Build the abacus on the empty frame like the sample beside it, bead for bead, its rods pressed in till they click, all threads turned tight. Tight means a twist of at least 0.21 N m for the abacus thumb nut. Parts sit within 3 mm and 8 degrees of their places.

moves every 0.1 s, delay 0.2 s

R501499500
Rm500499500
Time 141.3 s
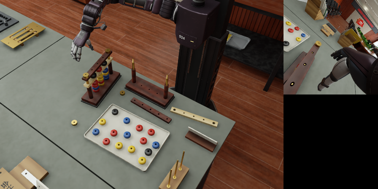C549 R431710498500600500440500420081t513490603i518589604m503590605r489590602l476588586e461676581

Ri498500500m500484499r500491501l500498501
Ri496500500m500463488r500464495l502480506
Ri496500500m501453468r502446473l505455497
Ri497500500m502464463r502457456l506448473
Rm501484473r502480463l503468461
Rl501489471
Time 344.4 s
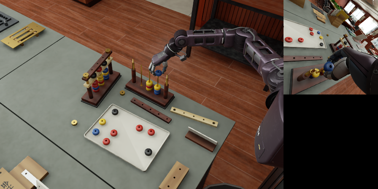C549 R520723476500600500402500482027t512519605i520558606m505560606r492535549l482535544e608672473

R501524499t500498500i500502499m500502500r500500499l500500499
R501511499t500496500i500504500m500504500
Rt500494500i500506500m500505500r500500502l500500501
Rt501496500i500504500l501498502
Rm500501500r500497503l501498503
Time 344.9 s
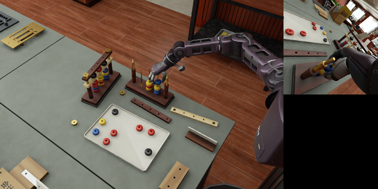C549 R520737477500600500402500483032t512517605i520561605m505563606r492535548l482535544e606678471

Rt501500500r500498503l501498503
R500497499m500499499r500499503
R500485499r500500502
R500471498r500500502l500500501
R500465498l500500501
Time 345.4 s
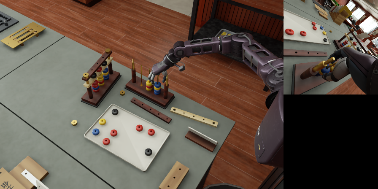C549 R520736477500600500402500482039t513514605i520565605m505565605r492533553l482532547e606678472

R501469499l500500501
R500480499r500500501l500500501
hold
hold
Rl500501501
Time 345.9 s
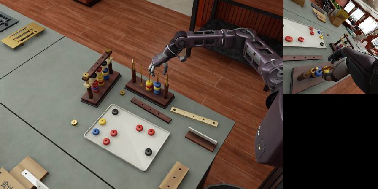C549 R520723476500600500402500482039t513514605i520565605m505565605r492533555l482532549e608673473

hold
hold
hold
R501500498
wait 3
R500497499
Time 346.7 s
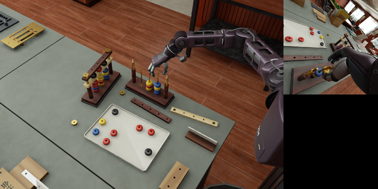C549 R520723476500600500402500482039t513514605i520565605m505565605r492533555l482533550e608673473

R500492499e500490500
R500484499e500482500
R501477499e500477500
R501473498e501476500
R501472499e501475500
R500473499e500476500
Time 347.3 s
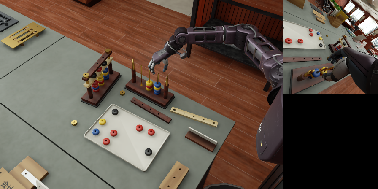C549 R520715476500600500402500483039t513514605i520565605m505565605r492533555l482533550e608664473

R500475499e500477500
R500477498e500478500
R500478498e500478500
R500479499e500478500
R500483499e500480500
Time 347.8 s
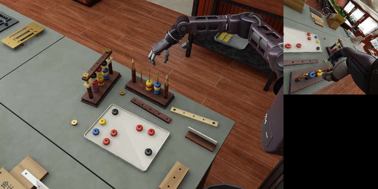C549 R520703476500600500402500482039t513514605i520565605m505565605r492533555l482533550e608654473

R500491499e500487500
hold
hold
hold
hold
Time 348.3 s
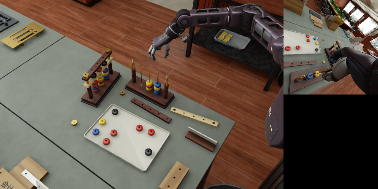C549 R520697476500600500402500482039t513514605i520565605m505565605r492533555l482533550e608646473

B499499501
B496495506
B490488515
R502499500 B483480524
B476472533
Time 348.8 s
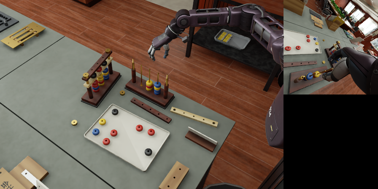C549 R520697476500600500402500481039t513514605i520565605m505565605r492533555l482533550e608646473

B471466541
B467460548
B464455553
B461451557
B459449560
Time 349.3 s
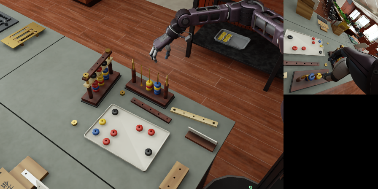C549 R522697473500600500406500467039t513514605i520565605m505565605r492533555l482533550e609646482

B458447562
B457446563
B458448562
B460450559
B463453556
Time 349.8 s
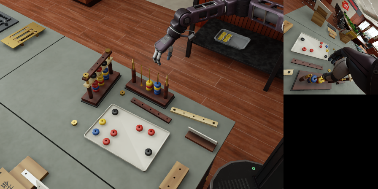C549 R525697470500600500416500446039t513514605i520565605m505565605r492533555l482533550e607646499

B466458551
B469463544
B474469536
B480476529
B486484520
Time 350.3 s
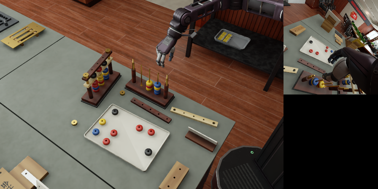C549 R527697468500600500427500431039t513514605i520565605m505565605r492533555l482533550e603646512

B493492510
B498496504
B499494506
B498488511
B497480517
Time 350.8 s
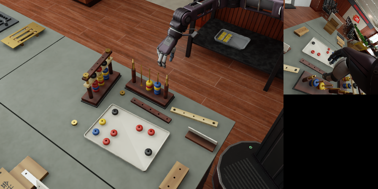C549 R528697466500600500431500427039t513514605i520565605m505565605r492533555l482533550e600646516

B496472523
B496466529
B495461534
B495457538
B495452542
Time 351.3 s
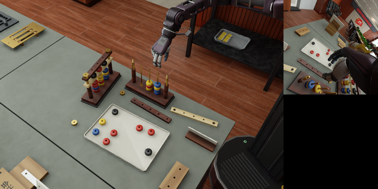C549 R521697467500600500437500422039t513514605i520565605m505565605r492533555l482533550e591646521

B494448545
B494446547
B494444549
B494442550
B494442550
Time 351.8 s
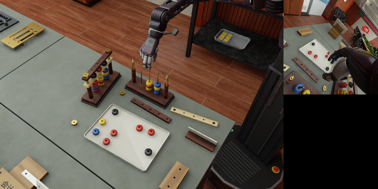C549 R509697466500600500451500413039t513514605i520565605m505565605r492533555l482533550e570646530

B494443549
B494444548
B494446546
B494450544
B495455540
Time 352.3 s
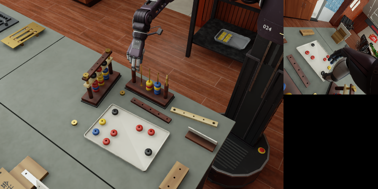C549 R496697462500600500468500405039t513514605i520565605m505565605r492533555l482533550e543646537

B495459536
B496464531
B496470526
B497477520
B497483514
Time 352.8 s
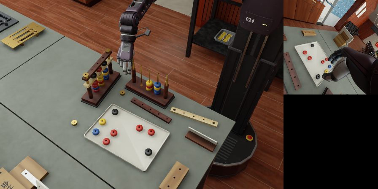C549 R486697457500600500482500402039t513514605i520565605m505565605r492533555l482533550e522646538

B498490508
B499496504
B500497502
B500493504
B500487507
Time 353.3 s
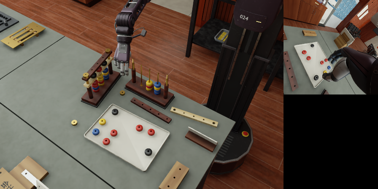C549 R484697456500600500486500401039t513514605i520565605m505565605r492533555l482533550e515646538

B500482510
B499477512
B499473515
B499469517
B499465519
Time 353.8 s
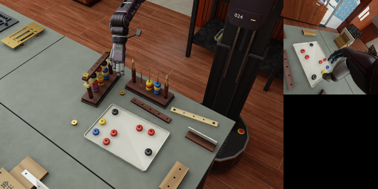C549 R478697456500600500489500401039t513514605i520565605m505565605r492533555l482533550e508646539

B499460521
B499456524
B499454525
B499451527
B500448529
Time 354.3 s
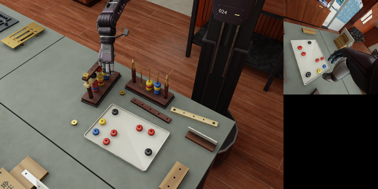C549 R466697455500600500497500400039t513514605i520565605m505565605r492533555l482533550e490646540

B500446530
B499444530
B499442531
B499440533
B500440533
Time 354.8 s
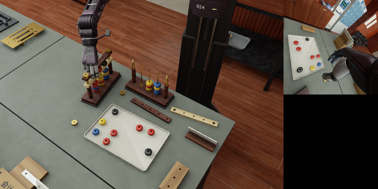C549 R449697452500600500508500400039t513514605i520565605m505565605r492533555l482533550e464646540

B500440533
B499441532
B499441532
B499441532
B499442532
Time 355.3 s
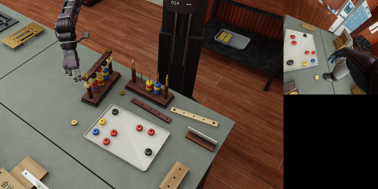C549 R431697447500600500520500402039t513514605i520565605m505565605r492533555l482533550e435646536

B499444531
B500447529
B500449528
B499452526
B499455525
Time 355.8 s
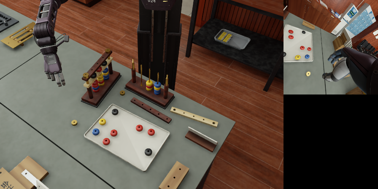C549 R413697440500600500533500405039t513514605i520565605m505565605r492533555l482533550e403646527

B499458523
B499463520
B499466518
B499470516
B499475514
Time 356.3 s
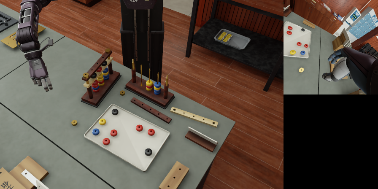C549 R402697434500600500540500408039t513514605i520565605m505565605r492533555l482533550e385646520

B500480511
B500484509
B500489506
B499494503
hold
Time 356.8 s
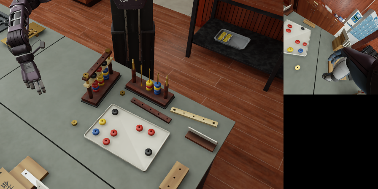C549 R397697430500600500544500410039t513514605i520565605m505565605r492533555l482533550e377646516

hold
hold
hold
hold
hold
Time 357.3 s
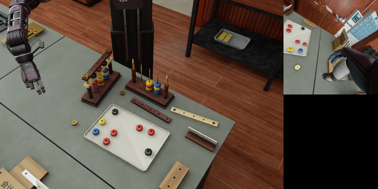C549 R397697430500600500544500410039t513514605i520565605m505565605r492533555l482533550e376646516

hold
hold
R513509502498504504500
R526518503497508509500
R535525505496513514500
R539526504495517517500
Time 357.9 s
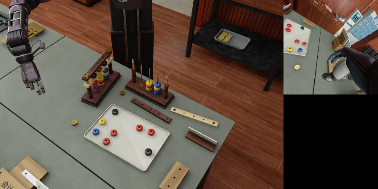C549 R399700431496600499541500409039t513514605i520565605m505565605r492533555l482533550e376647516

R540527503494519519500
R537527502494519518500
R531523501496517514500
R525518501498514509500
R522516501499512507500e525516479
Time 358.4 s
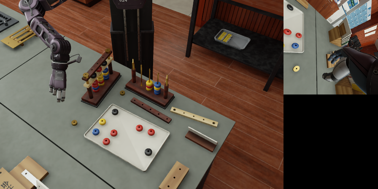C549 R416712432468595497514501401039t513514605i520565605m505565605r492533555l482533550e383656507

R524518502500512505500e526497470
R530524502500515501500e533477457
R533529502499519497500e542474454
R534533502498517491500e539487467
R535536504497511484500e526506486
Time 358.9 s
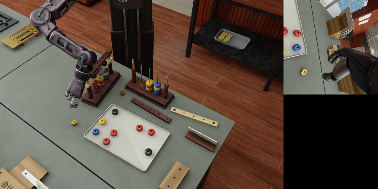C549 R431725433459591506486500401039t513514605i520565605m505565605r492533555l482533550e402656486

R533539506495505479500e511522502
R530541506494502477500e503531511
R524539505494500480500
R517534503496500486500
R510522502498500493500
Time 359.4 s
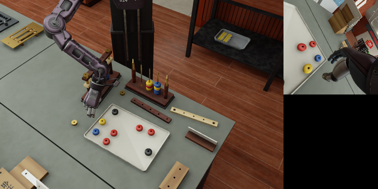C549 R447743434487599504471500404039t513514605i520565605m505565605r492533555l482533550e410663484

R504509502499500497500
hold
R500499501
hold
hold
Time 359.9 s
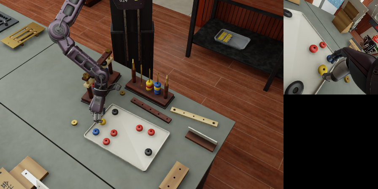C549 R452753434500600501471501404039t513514605i520565605m505565605r492533555l482533550e411670487

R501509500
R501518499t500506500i500495500m500496500
R501521500
R501518500t500506500i500495500m500496500
R501511501t500502499i499499500m501500500
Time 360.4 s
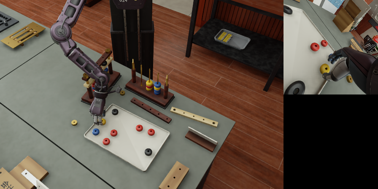C549 R452758434500600501471501404034t513516605i520563605m505563605r492533555l482533550e413673487

Rt500506499i499497500m500498500r500501500l500500499
Rt501510498i499496499m500496499r500501498l500500498
Rt501510498i500495499m499494499r500500497l501500498
R501500501t501511497i500494498m500493498l501500498
Rt501512497i499494499r500500498l501500498
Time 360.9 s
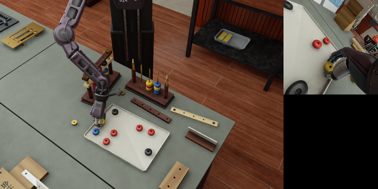C549 R452762434500600500471500404028t513520604i520560605m505561605r492534554l482533549e416676488

R501499501t501513497i499493499m500493498r500500498l500500498
R501494501t501515497m500492498r500500498l500500498
R502487501500499500500
R506476506500493500500r500500498l500501498e487483496
R512467511499486500500t501512497i499494499m499494498r500500498
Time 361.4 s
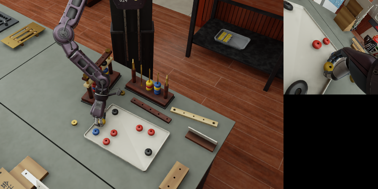C549 R452760434500600500471500404026t513521604i520559605m505560605r492533551l482533546e415675488

R518466516500479500500t500509498i499496499m499495499r500501498l500501498
R522469520500474500500t500507498i500497499m500496499
R525471522500471500500t500505499m500497499e486478498
R526473523500471500500t500505499i500498499r499501500l500500501e490477496
R527474523501471500500t501508498i499497499m500495498
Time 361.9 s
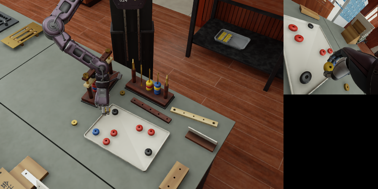C549 R460745441500600500504500400027t512520605i520559605m505561605r492534548l482534543e407666487

R527475524501470500500t501512497i499495499m500494498
R527476524500471500500t501514496i499494499m500493498r500501499l500501499
R527477524500471500500t501515496i499493499
R529478524501471500500m500492498e509474487
R529478525501471500500e512472486
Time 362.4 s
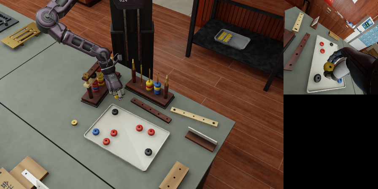C549 R474732453500600499554500416026t513521604i520559605m505560605r491535548l482535544e403655485

R529479525500471500500e517471485
R529480526500471500500
R529481526501471500500
R530482526501472500500t501513497m500493498
R530483526500472500500
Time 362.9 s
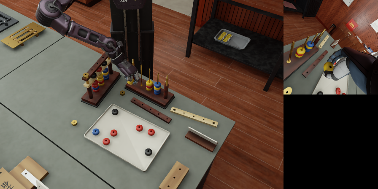C549 R489721466500600499590500456026t513521604i520559605m505560605r491536547l482535543e411641478

R531485527500471500500
R530489527501472500500
R528494525501475500500t500512497i500495499
R523502520500483500500
R516509514500491500500t500511498
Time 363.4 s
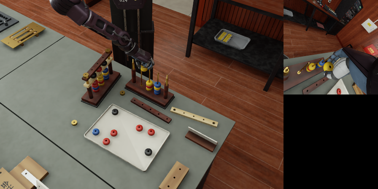C549 R504713479500600500600500505026t513521604i520559605m505560605r491536547l482535543e432624471

R508508508t501511498
Rm500494498
Rt501510498i499496499
Rt501509498m500495498
R501500501t501508498i499497499
